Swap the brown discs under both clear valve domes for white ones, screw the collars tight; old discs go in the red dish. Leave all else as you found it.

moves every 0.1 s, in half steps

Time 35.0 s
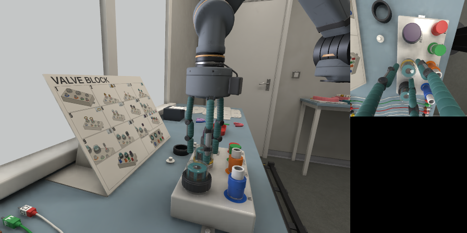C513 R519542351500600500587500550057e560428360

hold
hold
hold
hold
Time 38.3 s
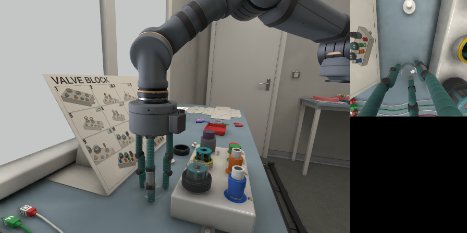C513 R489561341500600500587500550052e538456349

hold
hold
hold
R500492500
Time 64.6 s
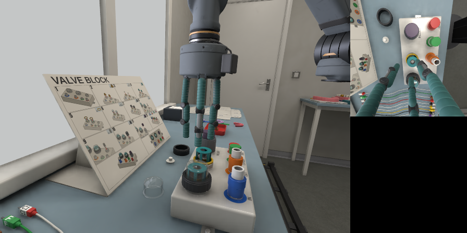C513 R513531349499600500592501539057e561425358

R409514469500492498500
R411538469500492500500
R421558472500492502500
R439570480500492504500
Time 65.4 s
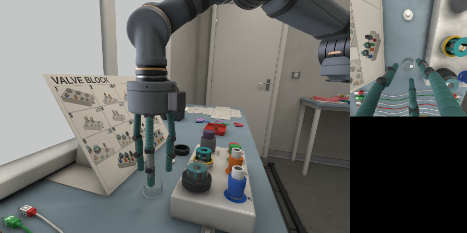C513 R489551341501600500587499549062e540451349

hold
hold
R500500500
hold
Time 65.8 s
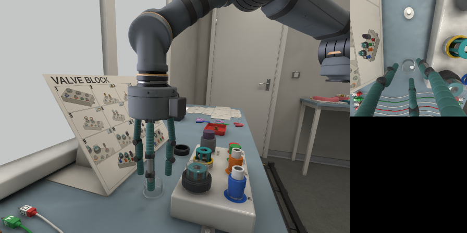C513 R489553341500600500587500550062e540452349

R500508500
R500518500
R500526500
R500528500
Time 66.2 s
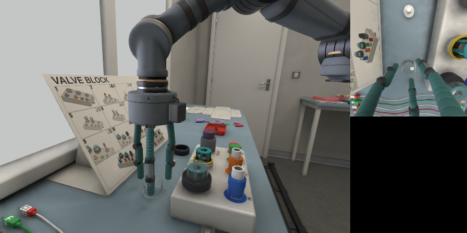C513 R489556341500600500587500550062e539454349

R500524500
R500516500
R500510500
hold
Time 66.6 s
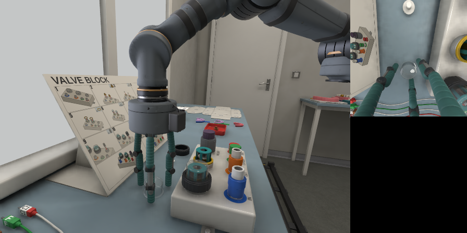C513 R489560341500600500587500550062e538456349

hold
R500498502500498500472
R500500502
hold
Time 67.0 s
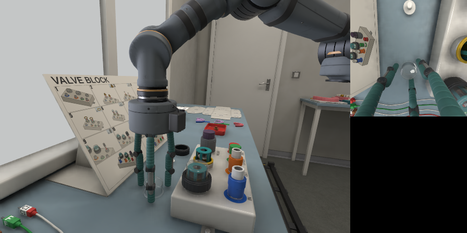C513 R489560341500600500586500550057e538456349

hold
hold
hold
hold
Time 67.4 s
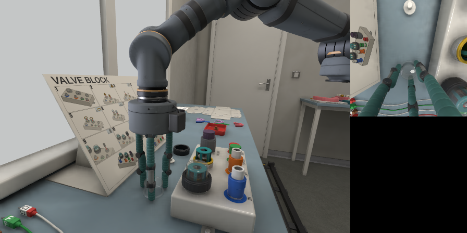C513 R489560341500600500586500550043e538456349

hold
R500496500
R500484500
R500466500
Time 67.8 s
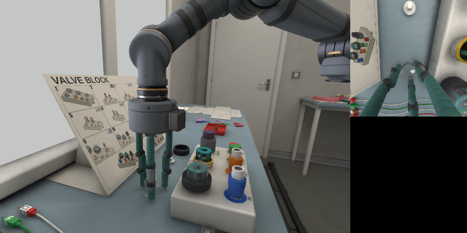C513 R489559341500600500586500550043e538455349

R506444500
R514426504
R536418511
R555420520
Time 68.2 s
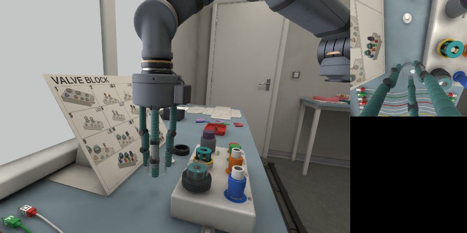C513 R492544342500600500586500550043e544444351

R571430524
R577442526
R577458526
R573472524
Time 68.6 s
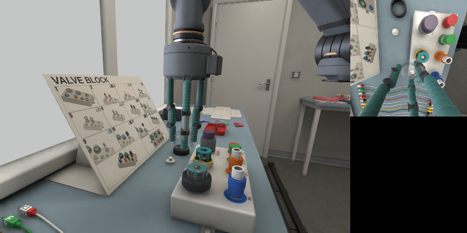C513 R508532348499600500586501550043e558428357

R563494522
R551514518
R530532511
R512544504
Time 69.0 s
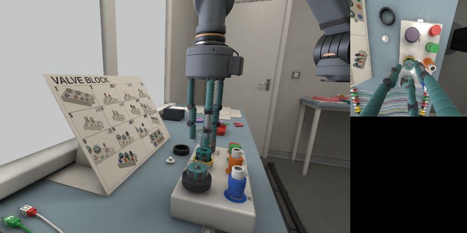C513 R518534352500600500586500550043e563424360

R502544500e486522504
R500536500
R502524500
R500518500500502502500
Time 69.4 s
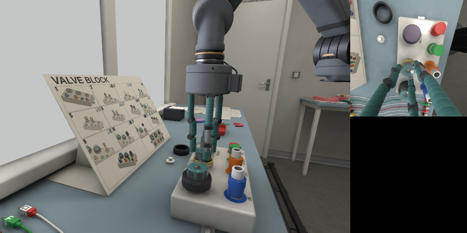C513 R519541352500600500586500550043e560428360

R500510500
hold
hold
R500500500500500500514
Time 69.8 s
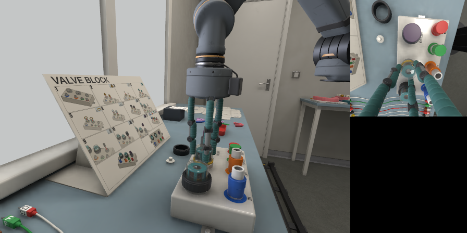C513 R519543352500600500587500550043e560428360

hold
hold
hold
hold
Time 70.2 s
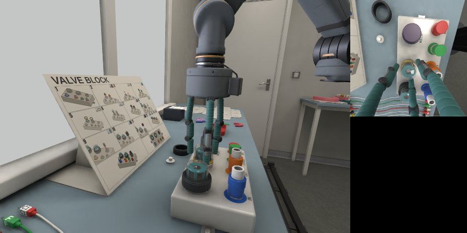C513 R519543352500600500587500550057e560428360

hold
R500492500500498500500
R500478500
R498458502500498500500
R498440504500496500500
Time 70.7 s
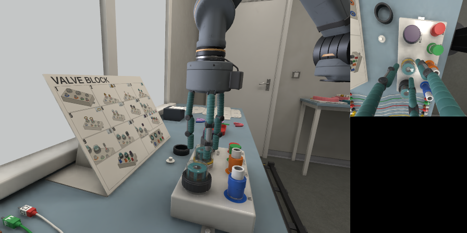C513 R519538352500600500586500551057e562426361

R493436522500496500518
R487446550500496500500
R480464577500496498500
R475484593500496498500
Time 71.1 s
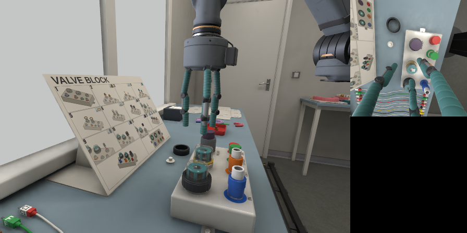C513 R516526361500600500585500553072e566422367

R475502599500496500500
R475516599500496500500
R477530595500496500500
R477546591
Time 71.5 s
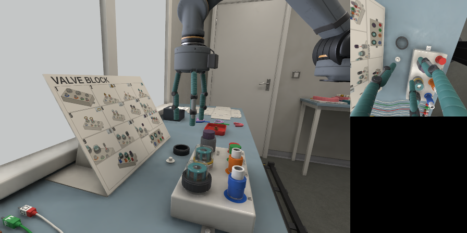C513 R511529382501600500583500556075e562427378

R480562581500498502500
R482576565500496502500
R487580546502496502500
R493578528502496502500
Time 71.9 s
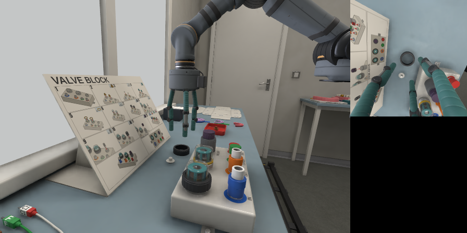C513 R508544397501600499581500558075e555438387

R496564512502496502500
R498548504
R500530500500498502500
R500514498
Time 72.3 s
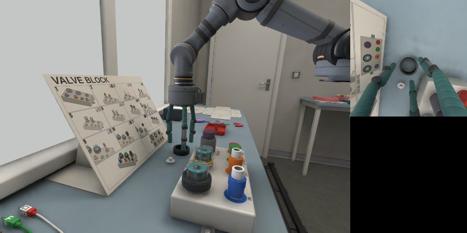C513 R507555399500600500580500560075e551445389

hold
hold
R500508498
R502516500
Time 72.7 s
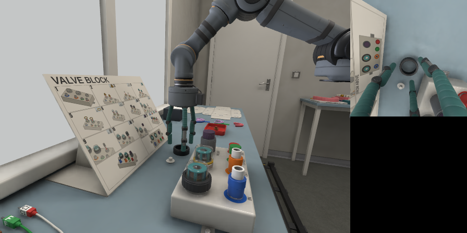C513 R507556398500600500580500560075e551445389

R502522500
R500520500
R500516500
R498508500
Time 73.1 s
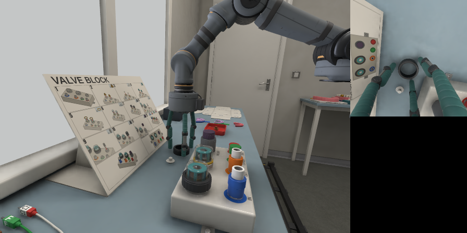C513 R507560398500600500580500560075e550448389

R498504500
hold
hold
R500500500500500500473
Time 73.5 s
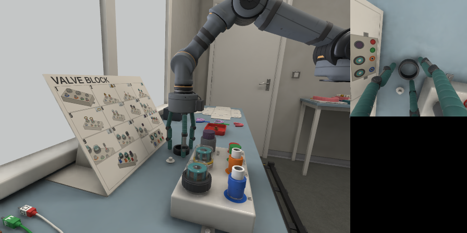C513 R507561398500600500580500560075e549448389

hold
hold
hold
hold
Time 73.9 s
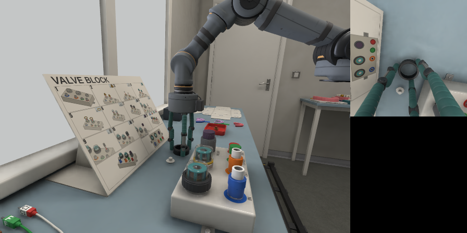C513 R507561398500600500580500560058e549448389

hold
hold
hold
R502496500
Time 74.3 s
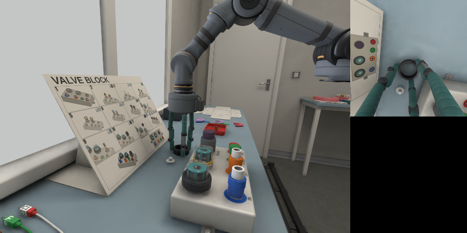C513 R507561398500600500580500560057e549448389

R500484500500494500500
R500466500500488500500
R500440496500482500500
R504420486500476500500
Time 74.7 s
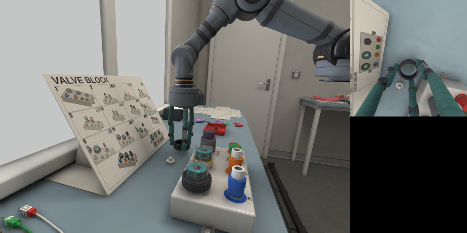C513 R507554398499600500575501566057e552443389

R507408470500474498500
R511408456500476498500
R514418438500476498500
R518430425500474498500
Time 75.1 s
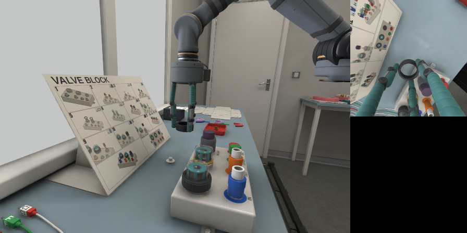C513 R509535389499600500561500579057e560431382

R523444411500474498500
R525458405500476498500
R525476403498476498500
R525492403498476498500
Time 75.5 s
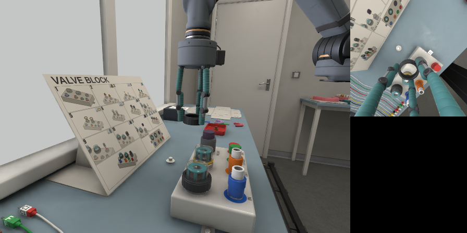C513 R514525370500600500545500589057e566423371

R523510411498476500500
R518524423500476500500
R514540446500480500500
R507554468500486500500
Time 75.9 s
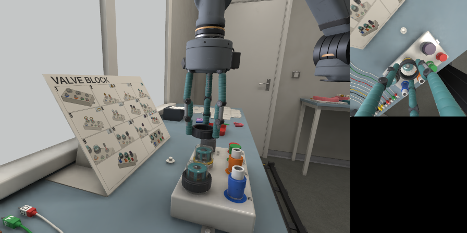C513 R518530353500600501530499596057e565423362

R504558488498492500500
R502552498
R500542502
R500536502
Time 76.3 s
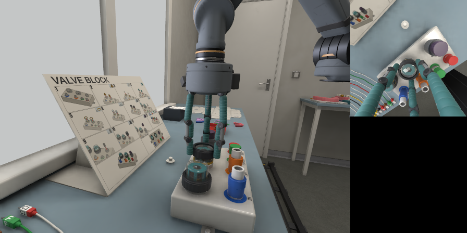C513 R519541351500600500526500597057e561428361

R500528500
R500520500
hold
hold
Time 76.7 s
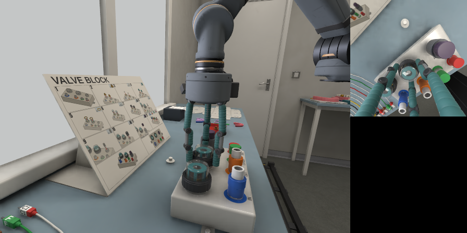C513 R519545351500600500526500597057e559430360

R500504500500548500500
R500504500500594500500
R500504500502612500500
R502504502502614500500
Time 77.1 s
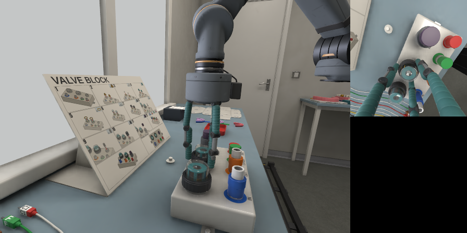C513 R519545351500600500572500570057e558430360

R502504500502614500500
R502504500502614498500
R502504500502614498500
R502504500502614498500
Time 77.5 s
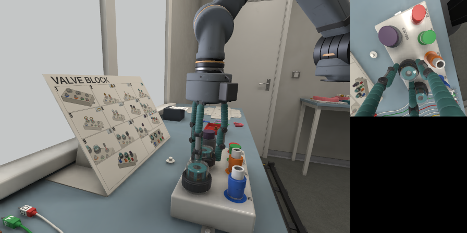C513 R519545351499600499600501494057e558429359

R500504500502612498500
R500502500502612498500
R500502500502614498500e498504498
R500502500502614496500
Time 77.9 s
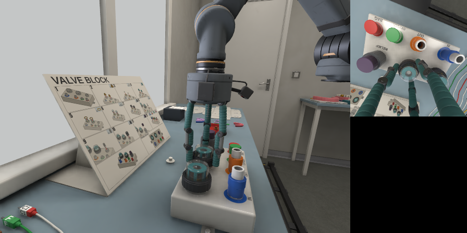C513 R519545351499600499563500422057e558428359

R500502500502612496500
R500502500502612496500
R500502500500612496500
R500502500500612496500
